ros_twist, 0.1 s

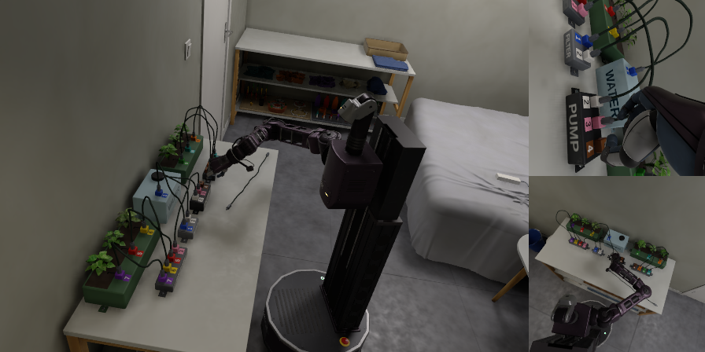R 532 -184 125, 26 -32 -91, 89 44 9, 14, tips 14 21 91, 14 58 91, 5 37 62, -8 34 55, -18 33 50. Base. Camera 642 1143 1075, -19 -80 -57, -98 15 12

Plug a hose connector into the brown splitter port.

twist: {linear: {x: -0.028, y: 0.009, z: -0.018}, angular: {x: 0.42, y: 0.22, z: -0.48}}
gripper: {position: 0.014}
thumb: {thumb_x: 0.000, thumb_y: 0.000, thumb_z: 0.000}
index: {index_x: 0.000, index_y: 0.000, index_z: 0.000}
middle: {middle_x: 0.000, middle_y: 0.000, middle_z: 0.000}
ring: {ring_x: 0.000, ring_y: 0.000, ring_z: 0.000}
little: {little_x: 0.000, little_y: 0.000, little_z: 0.000}
cmd_vel: {linear: {x: 0.000, y: 0.000}, angular: {z: 0.00}}
